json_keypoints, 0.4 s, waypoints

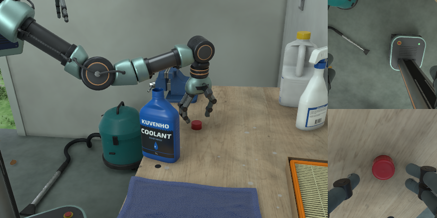R 606 -391 48, 0 8 -100, -100 4 1, 62, tips 0 -40 145, 12 39 146, -12 39 146. L 314 326 317, 0 0 -100, 0 -100 0, 126, tips 0 75 145, 12 -74 147, -12 -74 147. Camera 115 -1239 527, 36 83 -42, 91 -42 -4
{"right": {"points": [606.4, -400.2, 167.2, 647.2, -392.5, 47.4, 565.1, -389.2, 47.8], "thumb": [0.0, -39.9, 145.2], "index": [11.5, 39.4, 146.5], "middle": [-11.5, 39.4, 146.5]}, "left": {"points": [314.4, 326.0, 436.7, 314.1, 253.0, 316.7, 314.2, 399.1, 316.7], "thumb": [0.0, 75.1, 145.4], "index": [11.5, -74.1, 146.5], "middle": [-11.5, -74.1, 146.5]}}

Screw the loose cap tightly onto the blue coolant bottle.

{"right": {"points": [604.6, -401.3, 142.0, 637.9, -393.3, 22.2, 570.7, -390.6, 22.5], "thumb": [0.0, -31.6, 145.2], "index": [11.5, 31.5, 146.5], "middle": [-11.5, 31.5, 146.5]}, "left": {"points": [314.5, 325.9, 436.6, 314.4, 252.9, 316.6, 314.4, 399.0, 316.7]}}
